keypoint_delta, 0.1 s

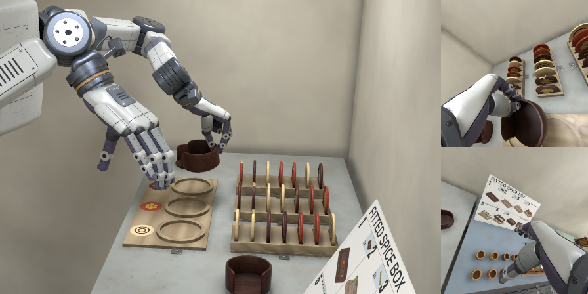R -123 374 937, 0 100 0, 90 0 -44, 96, tips 15 -12 123, 21 106 124, 4 106 125, -13 107 122, -28 104 102. L 3 554 1560, 5 100 3, -92 5 -38, 0, tips 14 -40 125, 24 -53 126, 7 -55 125, -10 -42 56, -22 -42 51. Base. Camera 1511, 1 33 94, 100 -2 0

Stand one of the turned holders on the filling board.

R500500500 L472516473500500500499500502t502485495i498508497m499505497r500500500l501500500
